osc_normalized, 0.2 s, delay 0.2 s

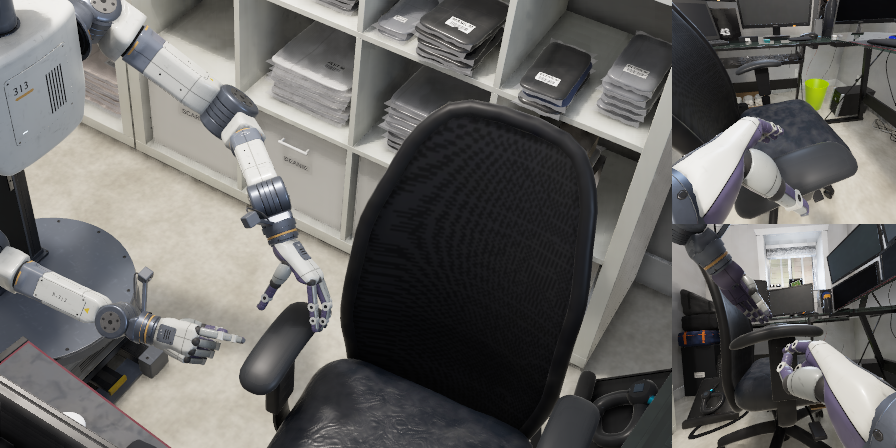R 587 -44 517, 66 59 -46, 72 -34 60, 0, tips 33 78 94, 29 110 121, 6 40 64, -10 37 59, -22 37 54. L 713 -12 654, 11 -56 -82, -99 -9 -7, 96, tips 15 12 123, 21 -106 124, 4 -106 125, -13 -107 122, -28 -104 102. Camera 1382 -1069 2181, -34 61 -71, 85 53 5

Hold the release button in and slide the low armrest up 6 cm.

[0.003, 0.000, -0.002, 0.000, 0.000, 0.000, 1.00, 0.000, 0.000, 0.000, 0.000, 0.000, 0.000, 0.000, 0.000, 0.000, 0.000, 0.000, 0.000, 0.000, 0.000, 0.000, 0.001, -0.002, -0.005, 0.000, 0.000, 0.000, -1.00, 0.000, 0.000, 0.000, 0.000, 0.000, 0.000, 0.000, 0.000, 0.000, 0.000, 0.000, 0.000, 0.000, 0.000, 0.000]
